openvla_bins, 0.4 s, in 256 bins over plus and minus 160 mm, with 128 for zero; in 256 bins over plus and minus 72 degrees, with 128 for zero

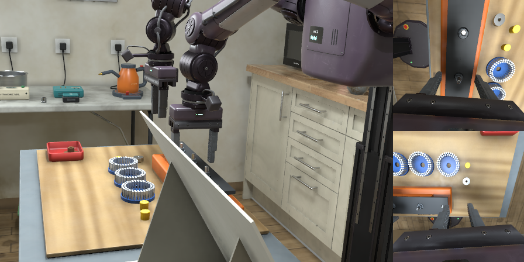R -98 -51 1303, -5 97 25, -41 -25 88, 40. L -7 61 1134, -5 97 25, -95 3 -32, 74. Base. Camera 435, 5 -97 -25

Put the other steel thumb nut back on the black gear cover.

91 168 146 129 110 123 92 118 122 88 129 111 123 92 128 128 128
